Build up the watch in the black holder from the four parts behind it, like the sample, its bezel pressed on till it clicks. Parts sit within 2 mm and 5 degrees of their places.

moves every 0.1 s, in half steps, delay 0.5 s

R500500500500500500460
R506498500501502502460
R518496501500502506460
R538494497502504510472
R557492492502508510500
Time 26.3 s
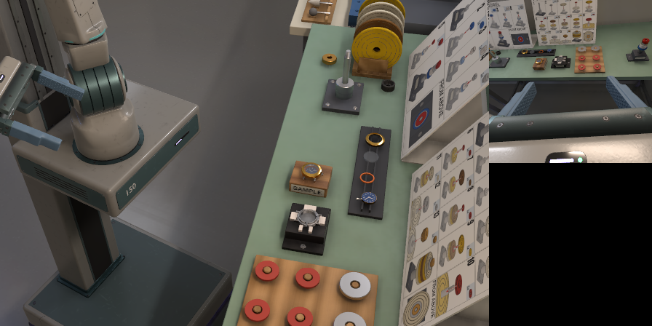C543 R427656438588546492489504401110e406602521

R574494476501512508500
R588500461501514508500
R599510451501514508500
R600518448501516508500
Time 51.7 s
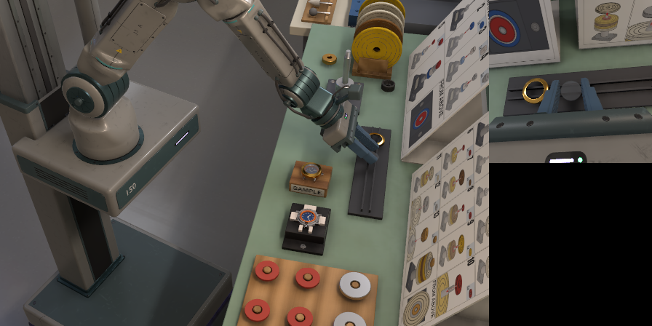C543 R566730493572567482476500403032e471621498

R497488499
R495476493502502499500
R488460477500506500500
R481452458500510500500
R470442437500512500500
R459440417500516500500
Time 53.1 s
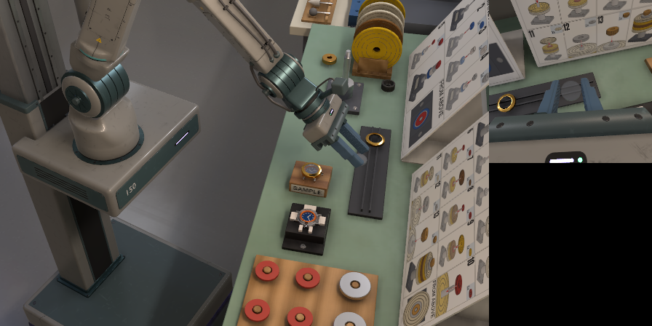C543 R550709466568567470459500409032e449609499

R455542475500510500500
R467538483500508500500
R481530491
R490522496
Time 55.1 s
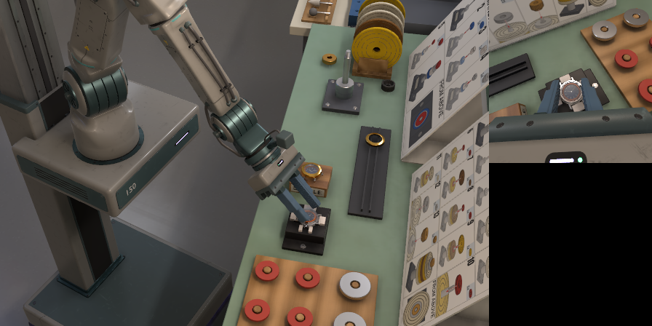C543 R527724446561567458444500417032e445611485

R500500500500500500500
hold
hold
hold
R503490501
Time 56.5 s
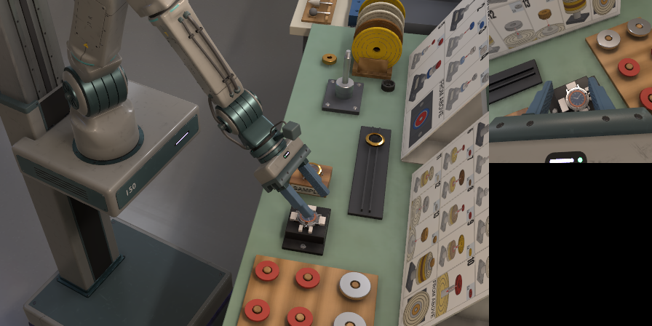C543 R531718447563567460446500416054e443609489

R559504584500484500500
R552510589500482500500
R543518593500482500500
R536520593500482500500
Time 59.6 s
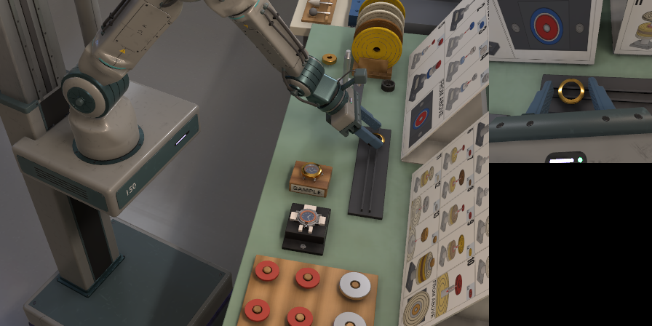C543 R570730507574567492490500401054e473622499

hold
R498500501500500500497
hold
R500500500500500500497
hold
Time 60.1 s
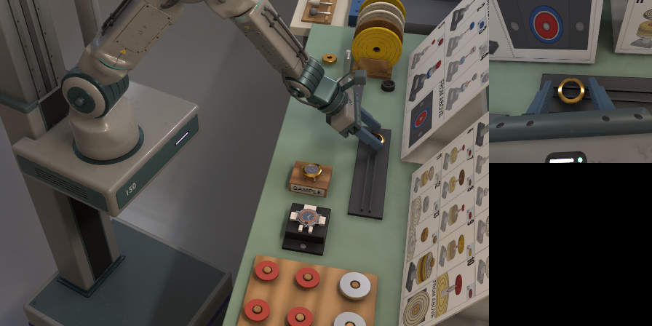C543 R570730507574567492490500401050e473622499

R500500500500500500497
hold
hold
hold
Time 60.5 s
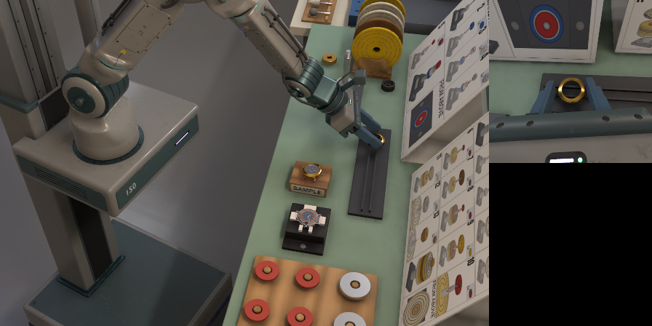C543 R570730508574567492490500401044e473622499

hold
R498488496
R499478492
R495464476500506500500
R492456460500510500500
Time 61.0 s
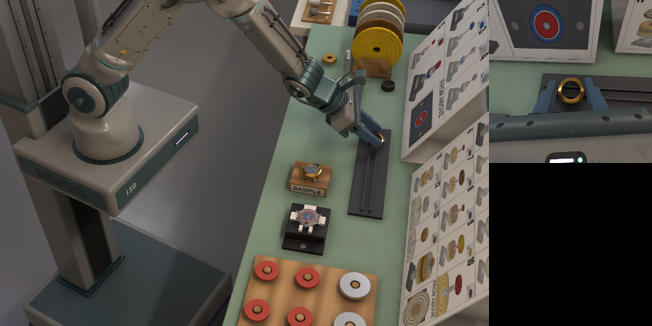C543 R570730508574567492490500401043e473622499

R486448439500514500500
R480448420500516500500
R474450411500518500500
R469456409500518500500
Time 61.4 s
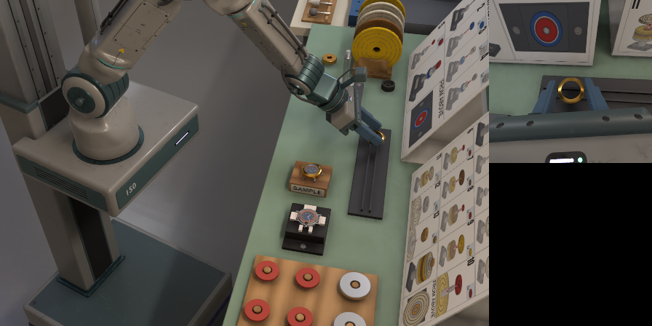C543 R569726505574567491488500401043e470620500

R464460409500516500500
R457466407500518500500
R450472410500518500500
R441480416500518500500
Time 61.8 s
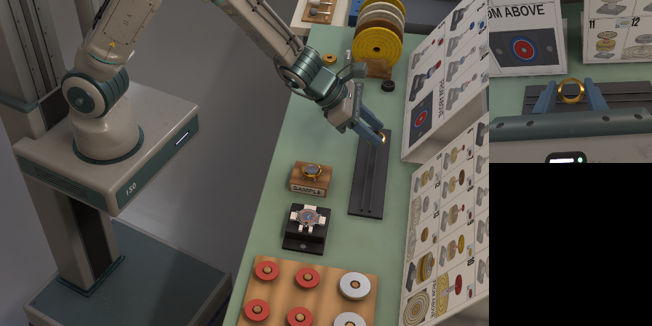C543 R566716492573567484479500402043e463615501

R434492419500518500500
R427504424500518500500
R424516432500518500500
R423528439500516500500
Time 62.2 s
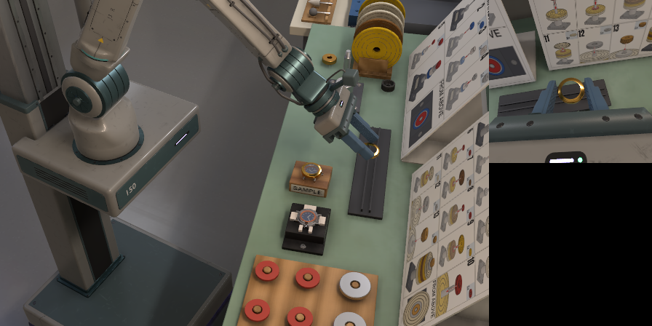C543 R556708471570567474465500406043e452610500

R433536452500514500500e485502480
R444540465500514500500e497504482
R461538479498510501500
R472534484500508500500
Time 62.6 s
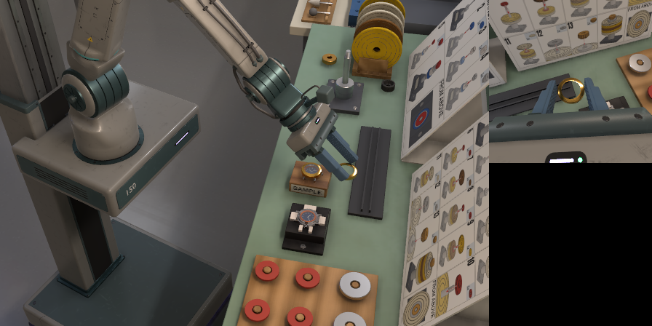C543 R541708455566567465453500412043e443607496

R484528492
R492520497
R497512499
R499508498
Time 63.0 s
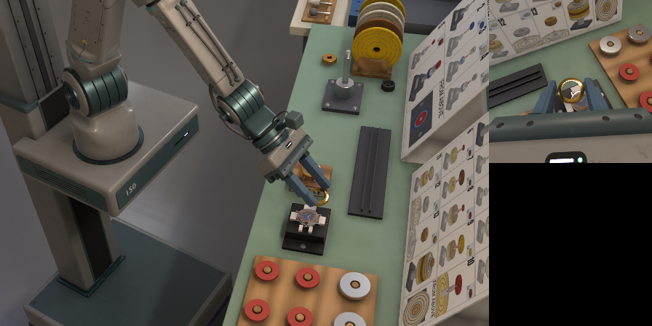C543 R529716447562567459445500417043e441608491

hold
hold
hold
R500506500
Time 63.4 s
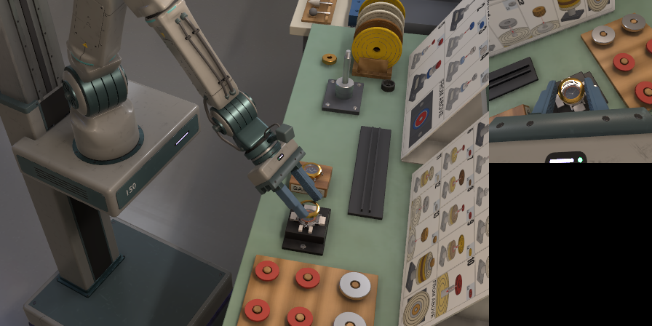C543 R527721446562567458444500417043e443610488

R500512500
R500516500
R499514498
R500510500
R500504500
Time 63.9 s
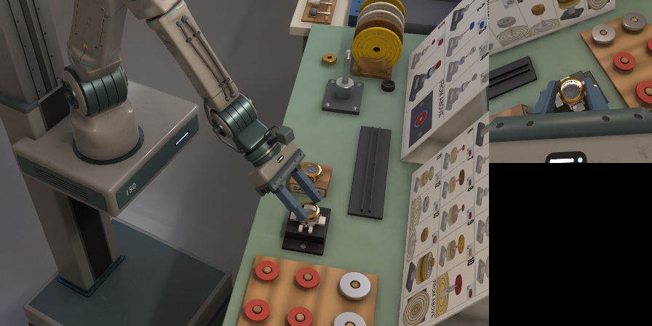C543 R527721446562567458443500417043e443610487

hold
hold
R500500500500500500507
hold
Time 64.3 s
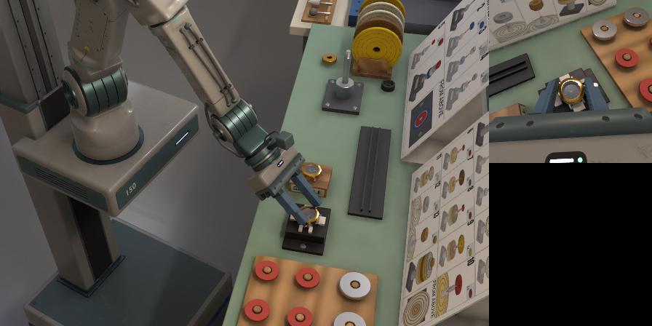C543 R527724446561567458443500418043e445612485

hold
hold
R500498500
R500494500
R500490500
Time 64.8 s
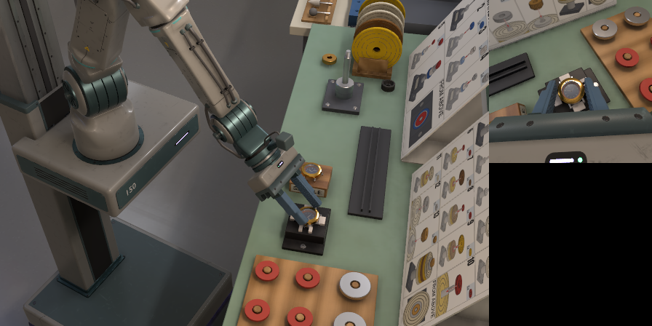C543 R527724446562567458444500417050e445612484

R499488498
R499490498
hold
R500498500
hold
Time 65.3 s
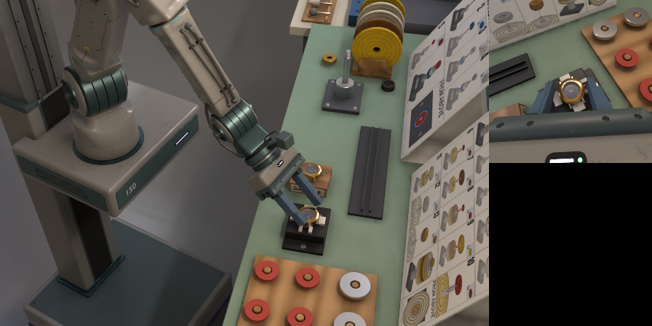C543 R527723446562567458444500417050e444611485

hold
hold
R499502503500500500482
hold
hold
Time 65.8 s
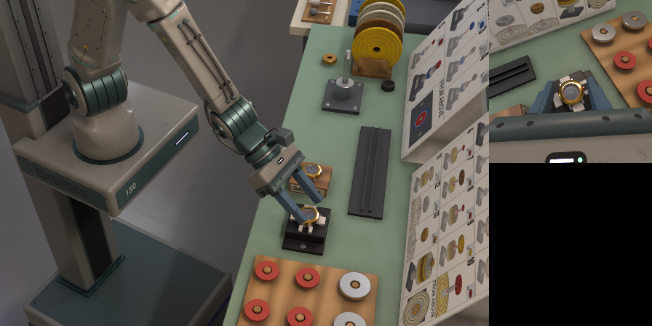C543 R527722446562567458444500417050e443610486

R500502500
R500504500
R500506500
R500510500
R500512500
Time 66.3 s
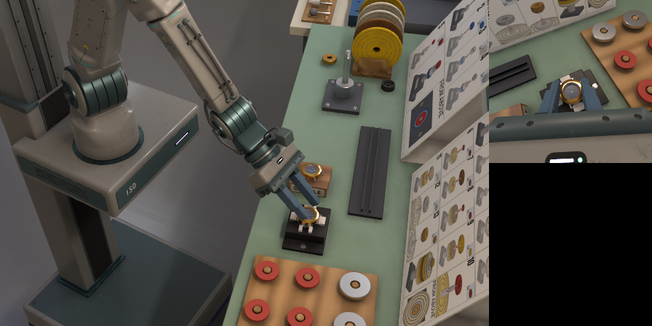C543 R526722446562567458444500417032e443610486

R498516501
R497522499
R497524499
R498526501
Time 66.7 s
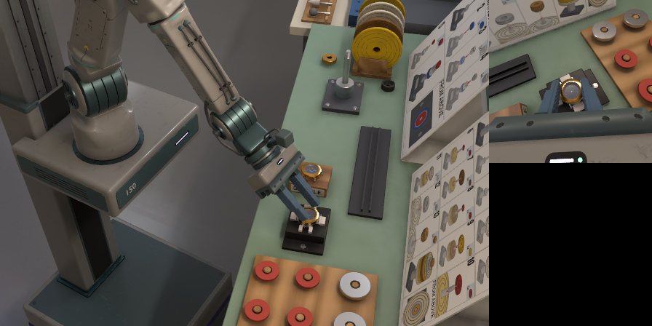C543 R526723446562567458444500417032e444611486

hold
R498524501
R498516501
R498506501
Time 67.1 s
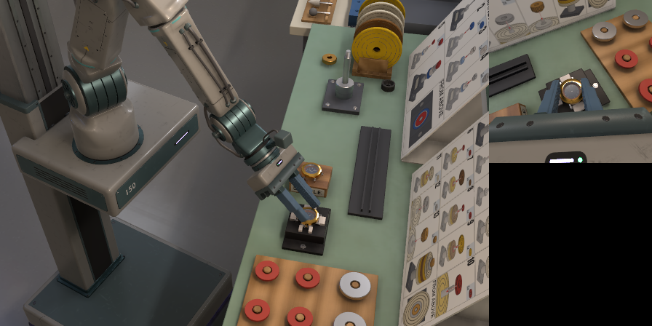C543 R527724446563565457444500417032e445612484

R499496498
R502488499
R502484499
R500488500
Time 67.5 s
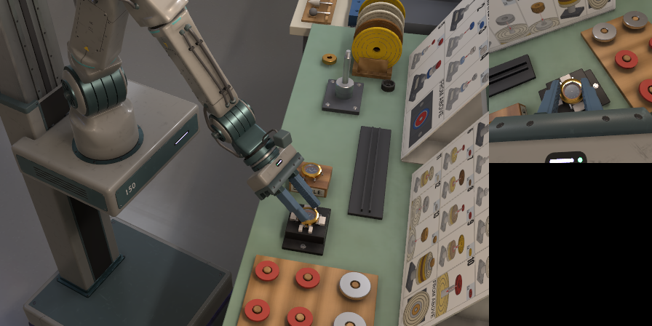C543 R527724446563565457444500417032e445612484

hold
hold
R500498500
hold
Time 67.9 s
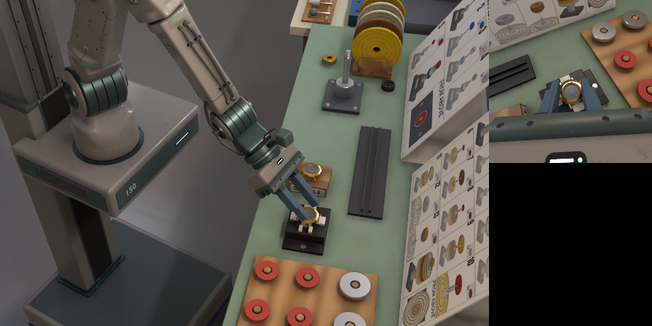C543 R526722446562567458444500417032e443610487

hold
hold
R498492501500500500540
R498482501500500500540
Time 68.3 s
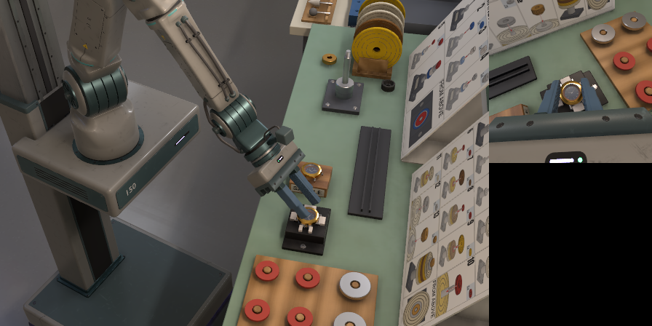C543 R526721446562567458443500418032e443610487

R500468500497500499540
R500458500497500497518
R500452500497500497500
R498450501498500494500
R500452500498500494500
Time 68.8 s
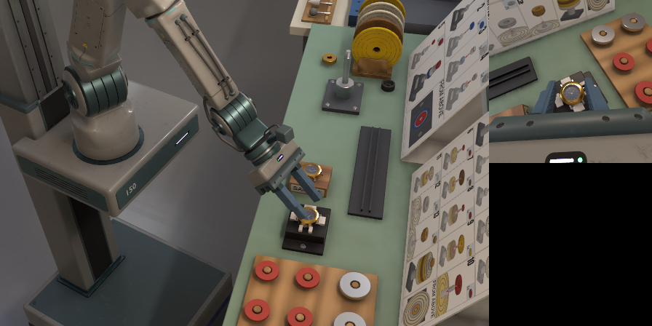C543 R526719446562567458443500418072e441609489

R500456500
R501462502497500499500
R501468502497500497500
R500476500
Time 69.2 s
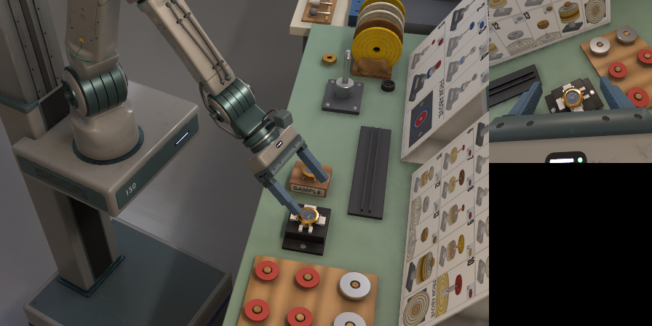C543 R526711446563565457443500418090e438607494

R501484497
R502492499
hold
hold
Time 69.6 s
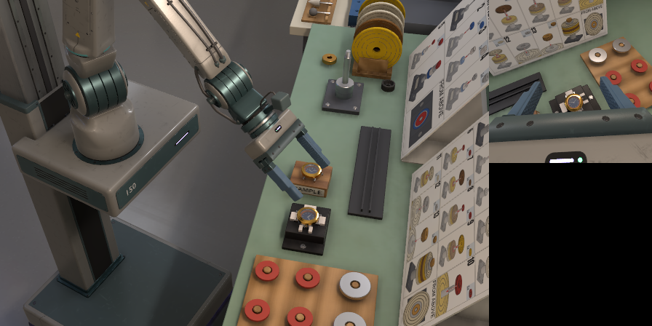C543 R526702446564562456443500418090e433604500

hold
hold
hold
hold
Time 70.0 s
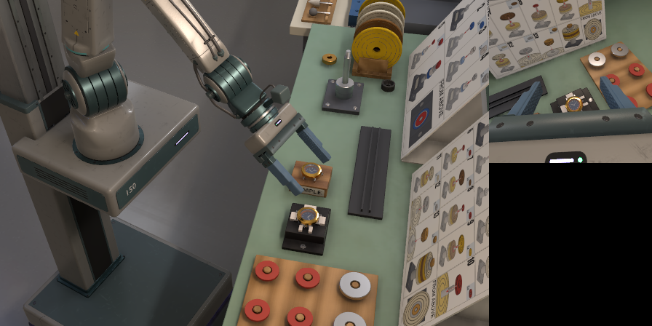C543 R526699446565562455443500418090e431603502

hold
hold
hold
hold
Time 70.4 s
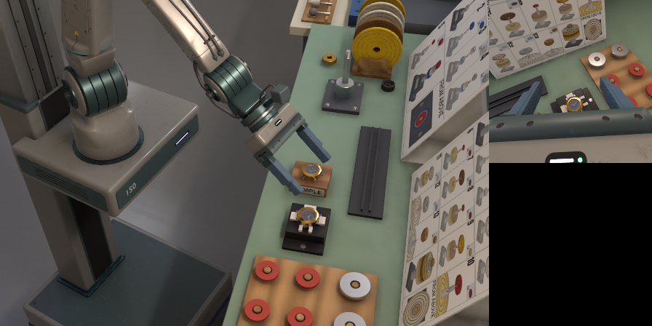C543 R526699446565562455443500418090e431603502

hold
hold
hold
hold
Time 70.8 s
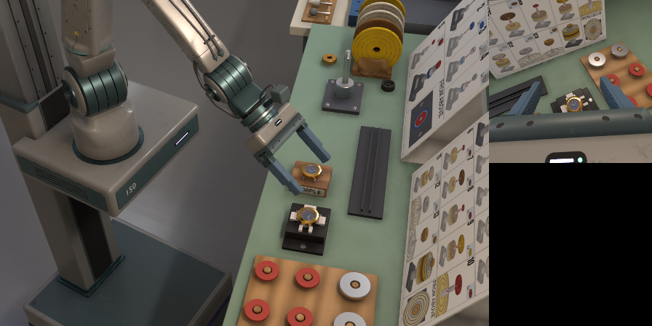C543 R526699446565562455443500418090e431603502

done
